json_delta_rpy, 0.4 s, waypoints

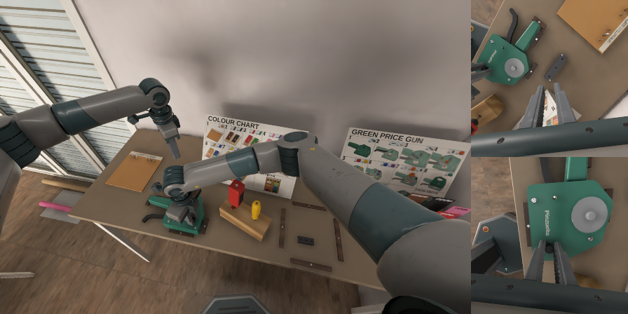R 447 140 52, 0 -1 -100, 90 -45 1, 17. L 653 199 200, 0 0 -100, 88 48 0, 19. Base. Camera 132 -4 763, 65 -4 -76, -6 -100 0

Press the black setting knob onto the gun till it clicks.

{"right": {"position": {"x": 0.8, "y": 0.4, "z": -14.8}, "rotation": {"roll": 0.1, "pitch": -0.1, "yaw": 0.0}, "grip": 0.00}, "left": {"position": {"x": 0.9, "y": 0.2, "z": -0.5}, "rotation": {"roll": 0.0, "pitch": 0.1, "yaw": -0.1}}}
